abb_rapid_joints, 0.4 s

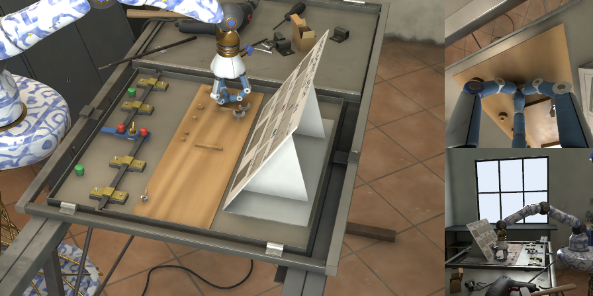R joints -23 55 4 60 -3 65 81, 608 260 913, 0 1 -100, 58 -81 0, 9, tips 0 -14 132, 10 7 133, -10 6 132. Torso joints 542. Base. Camera 1014 -1362 2024, -20 77 -61, 97 26 1
MoveAbsJ [-23.5,54.6,3.6,60.3,-3.0,64.7,81.3], vmax, fine, tool0;
g_MoveTo 9.2;
Set_thumb [0.0,-13.7,132.4];
Set_index [10.4,7.2,132.7];
Set_middle [-9.5,6.3,131.8];
Set_torso [542.3];
Set_base [0.0,0.0,0.0];

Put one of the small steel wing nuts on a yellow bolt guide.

MoveAbsJ [-23.2,53.0,4.0,61.6,-3.3,65.1,79.4], vmax, fine, tool0;
g_MoveTo 0.0;
Set_thumb [0.0,-10.2,130.6];
Set_index [7.5,3.4,129.8];
Set_middle [-6.6,4.0,129.7];
